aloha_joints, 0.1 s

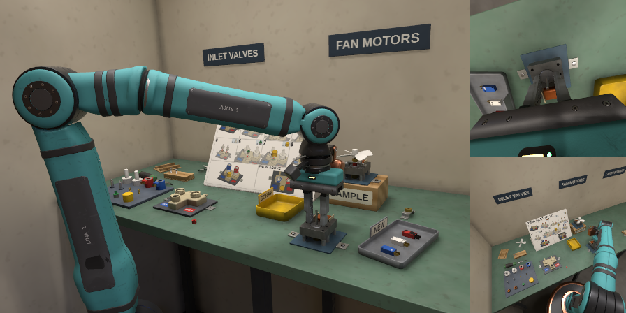R joints 44 -12 117 0 75 -50, 390 -321 58, -1 0 -100, -10 99 0, 24. Camera -300 -704 411, 72 65 -24, 66 -75 -7
[0.772, -0.214, 2.047, -0.002, 1.314, -0.874, 0.22]

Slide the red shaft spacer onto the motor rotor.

[0.773, -0.217, 2.035, -0.002, 1.329, -0.874, 0.22]
